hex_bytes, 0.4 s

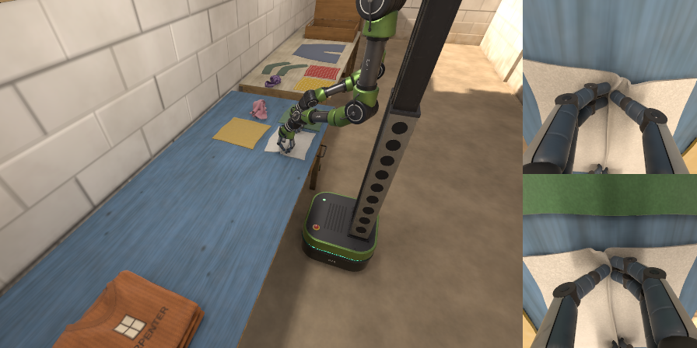R 198 906 1424, 0 100 0, 93 0 -36, 0, tips 0 -8 145, 12 9 147, -12 8 147. L 120 906 1220, 0 100 0, -93 0 36, 0, tips 0 9 145, 12 -7 147, -12 -9 146. Base. Camera 1725, -1 67 75, 100 2 0

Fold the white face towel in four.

7FA7E66798017FA82AFFF8008008008008008008008008007FE83167D7FA7F4830FFF800800800800800800800800800800800800
